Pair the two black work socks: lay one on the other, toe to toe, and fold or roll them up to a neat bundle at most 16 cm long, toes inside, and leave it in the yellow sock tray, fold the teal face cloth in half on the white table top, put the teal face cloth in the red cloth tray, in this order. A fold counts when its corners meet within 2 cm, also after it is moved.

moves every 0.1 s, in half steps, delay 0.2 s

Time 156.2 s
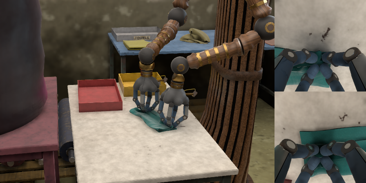C521 R511694713500600498467499406015t500481676i516500674m500516674r486500673e557591802 L540694668490599495594508467024t500523678i523497678m501480677r481499676e642580676

R505506514t500489504i513500504m500515505 L501502490t500508501m498485503r497500500
R505506514t500483503i518499503m500519504r481500503 L501504490t500511500i515505502m497481503r499500499
R505506514t500488503i514499504 L500502492t500501500i513505502m497484503
R505506512t500484502i518499503m499520503r485500501 L500502492t500500499i515506502m497483502r498499499
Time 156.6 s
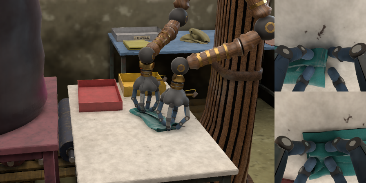C521 R511694715500600499467499406041t500469678i530501678m501530678r466500679e558592803 L540693666490599495594508467053t500538680i534498678m502466678r464501680e641580676

R505506510i515498503r490499501 L500502492t500500499i515505502m499489500r496499499
R505506512t500489500i518497502m498520502r489499500 L503502490i514505502r495500500
R503506512i517496502r502499499 L503502490t500502500m500501500
R501506512t500502499i504497500m498507501r506500498 L504502492i508505502m501508499r498500500
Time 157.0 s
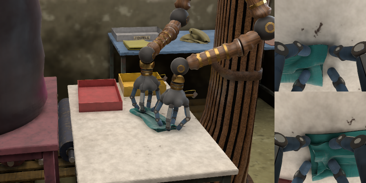C521 R512694717500600499467499406065t500455680i539502679m501539678r453500680e560593805 L539693664490599495594508467069t500539679i543500678m499450680r462500679e641580675

R499502510t500518495i478500493m498483496r521500493 L506502492i505505502m501510499
R499498510t500504499i496500499m498500501r503500499 L507498490i503505502
R497492512t500503500i496500500m498497501r501500501 L507490490i501505502
R500478508t500503500i496500499m499495499r504500500 L506480494498502498500i498505501m500502500
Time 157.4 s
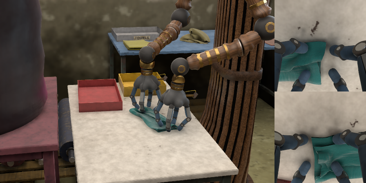C521 R512694719500600498467499406061t500461677i539500677m501541677r463500676e562593806 L540693662490599496594508467064t500540679i549500679m500456679r460500679e641580675

R504468504t500516494i480500492m498479492r520500492 L504470500500502496500i497500499m500502500
R510460501t500499500i501500500m499500500r499500500 L504460508502500494500i495497498m500501500
R516454499t500502500i496500500m500496500r504500500 L505454514502500492500t500496499i491496497m500505498r505500498
R518450497t500492504i511500505m500510505r488500505 L505454518505500490500t500499500i496497499m500501500r501500500
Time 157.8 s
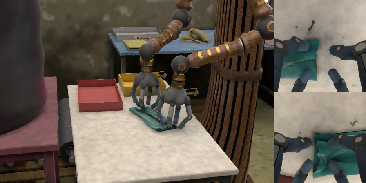C521 R512689720500600499467499406042t500468675i529500674m500530674r472500674e564594808 L541688661492600496594506466061t500540679i548503680m500459679r459500679e643579674

R520452497i506500503r493500503 L505456520505500490500i495499500
R518466497 L505466516502500492500t500499500i498500500m500502500r502500500
R512478499 L503478510502500494500t500501500i497500500m500499500r499500500
R506488500 L502490506
